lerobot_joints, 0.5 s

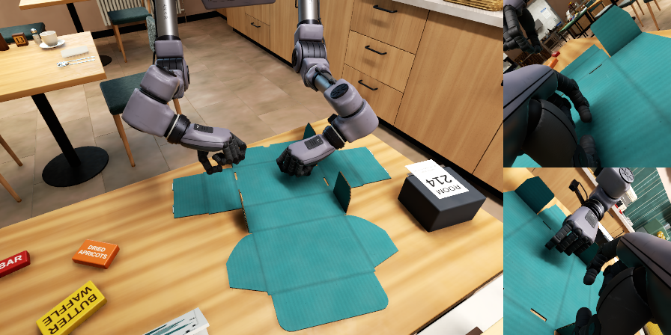R joints 34 4 81 57 -94 -78, 607 -138 100, 24 27 -93, 1 96 28, 15, tips 15 25 108, 23 68 110, 5 43 75, -11 40 66, -27 37 60. L joints 34 -8 65 46 -91 -81, 566 30 6, 2 -29 -96, -1 96 -29, 7, tips 15 -31 106, 22 -61 109, 5 -44 74, -11 -40 66, -27 -38 60. Torso joints 438. Base. Camera 1144 -178 567, -74 13 -66, 20 98 -4
{"right_j1.pos": 34.2, "right_j2.pos": 4.2, "right_j3.pos": 81.5, "right_j4.pos": 56.7, "right_j5.pos": -94.4, "right_j6.pos": -77.8, "right_grip.pos": 16, "right_thumb_x.pos": 15.3, "right_thumb_y.pos": 25.2, "right_thumb_z.pos": 108.1, "right_index_x.pos": 22.8, "right_index_y.pos": 67.9, "right_index_z.pos": 110.0, "right_middle_x.pos": 5.0, "right_middle_y.pos": 43.5, "right_middle_z.pos": 74.6, "right_ring_x.pos": -11.3, "right_ring_y.pos": 39.6, "right_ring_z.pos": 66.5, "right_little_x.pos": -27.0, "right_little_y.pos": 37.2, "right_little_z.pos": 59.6, "left_j1.pos": 34.0, "left_j2.pos": -8.3, "left_j3.pos": 64.6, "left_j4.pos": 46.5, "left_j5.pos": -91.3, "left_j6.pos": -81.1, "left_grip.pos": 7, "left_thumb_x.pos": 15.4, "left_thumb_y.pos": -30.5, "left_thumb_z.pos": 105.7, "left_index_x.pos": 22.1, "left_index_y.pos": -60.5, "left_index_z.pos": 109.4, "left_middle_x.pos": 5.0, "left_middle_y.pos": -43.5, "left_middle_z.pos": 74.1, "left_ring_x.pos": -11.3, "left_ring_y.pos": -40.3, "left_ring_z.pos": 66.0, "left_little_x.pos": -27.0, "left_little_y.pos": -37.5, "left_little_z.pos": 59.7, "t1.pos": 437.6, "forward.pos": 0.0, "left.pos": 0.0, "turn_left.pos": 0.0}

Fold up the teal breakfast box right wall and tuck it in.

{"right_j1.pos": 30.9, "right_j2.pos": 16.7, "right_j3.pos": 80.4, "right_j4.pos": 64.7, "right_j5.pos": -99.9, "right_j6.pos": -80.8, "right_grip.pos": 16, "right_thumb_x.pos": 15.5, "right_thumb_y.pos": 24.4, "right_thumb_z.pos": 108.9, "right_index_x.pos": 22.9, "right_index_y.pos": 67.8, "right_index_z.pos": 109.9, "right_middle_x.pos": 5.0, "right_middle_y.pos": 43.1, "right_middle_z.pos": 73.9, "right_ring_x.pos": -11.4, "right_ring_y.pos": 39.6, "right_ring_z.pos": 66.5, "right_little_x.pos": -27.1, "right_little_y.pos": 37.1, "right_little_z.pos": 59.6, "left_j1.pos": 33.5, "left_j2.pos": -7.4, "left_j3.pos": 62.8, "left_j4.pos": 48.8, "left_j5.pos": -90.5, "left_j6.pos": -82.5, "left_grip.pos": 14, "left_thumb_x.pos": 16.2, "left_thumb_y.pos": -23.4, "left_thumb_z.pos": 107.8, "left_index_x.pos": 21.9, "left_index_y.pos": -60.6, "left_index_z.pos": 109.3, "left_middle_x.pos": 5.0, "left_middle_y.pos": -43.5, "left_middle_z.pos": 74.2, "left_ring_x.pos": -11.4, "left_ring_y.pos": -40.4, "left_ring_z.pos": 66.0, "left_little_x.pos": -27.0, "left_little_y.pos": -37.3, "left_little_z.pos": 59.9, "t1.pos": 436.7, "forward.pos": 0.0, "left.pos": 0.0, "turn_left.pos": 0.0}
